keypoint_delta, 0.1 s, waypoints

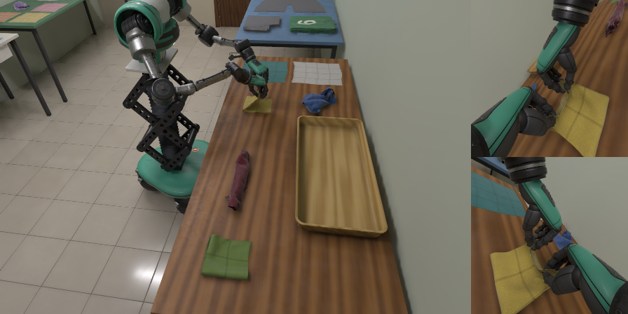R 85 812 1381, 14 99 8, 85 -16 49, 0, tips 16 44 122, 21 58 125, 4 57 125, -13 54 121, -27 56 109. L 96 812 1463, 11 99 -12, -69 16 71, 0, tips 14 -42 124, 21 -54 126, 3 -53 125, -12 -47 122, -27 -49 109. Base. Camera 1680, -2 66 75, 100 3 0

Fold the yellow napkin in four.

R524520495502500500502500500t500503499i500496499m500499499r500500500l500500500 L521526498508499494508497494t501492498i500506497m500502499r500500500l500500500 B500500500
